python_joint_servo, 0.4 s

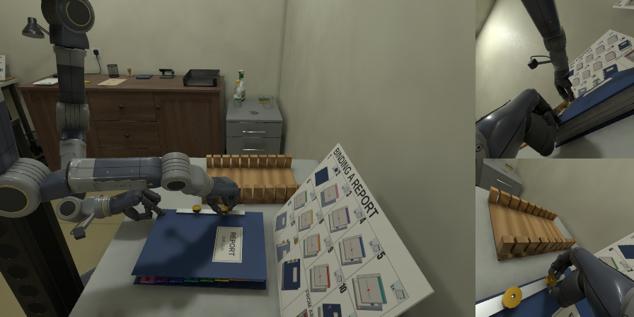R joints -6 9 -5 76 29 -46 -41, 508 -45 60, 13 10 -99, 76 63 17, 17, tips 12 30 123, 24 62 125, 5 60 125, -10 41 57, -21 40 52. L joints 53 -13 -119 40 -111 -87 133, 325 -41 42, 81 9 -57, -57 -8 -82, 0, tips 21 -44 80, 17 -48 124, 6 -43 74, -10 -40 66, -22 -39 60. Torso joints 680. Base. Camera 519 -672 561, 4 88 -48, 100 -4 1
right.servo_j([-0.113, 0.164, -0.088, 1.323, 0.509, -0.798, -0.712])
right.gripper.move(0.017)
right.move_thumb(0.012, 0.030, 0.123)
right.move_index(0.024, 0.062, 0.125)
right.move_middle(0.005, 0.060, 0.125)
right.move_ring(-0.010, 0.041, 0.057)
right.move_little(-0.021, 0.040, 0.052)
left.servo_j([0.931, -0.229, -2.071, 0.700, -1.946, -1.511, 2.330])
left.gripper.move(0.000)
left.move_thumb(0.021, -0.044, 0.080)
left.move_index(0.017, -0.048, 0.124)
left.move_middle(0.006, -0.043, 0.074)
left.move_ring(-0.010, -0.040, 0.066)
left.move_little(-0.022, -0.039, 0.060)
torso.move(0.680)
base.move(0.000, 0.000, 0.000)

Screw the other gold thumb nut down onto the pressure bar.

right.servo_j([-0.231, 0.106, -0.094, 1.382, 0.081, -0.671, -0.098])
right.gripper.move(0.002)
right.move_thumb(0.019, 0.055, 0.114)
right.move_index(0.021, 0.048, 0.120)
right.move_middle(0.005, 0.047, 0.119)
right.move_ring(-0.011, 0.042, 0.057)
right.move_little(-0.021, 0.041, 0.052)
left.servo_j([0.943, -0.231, -2.071, 0.684, -1.944, -1.497, 2.333])
left.move_index(0.022, -0.027, 0.114)
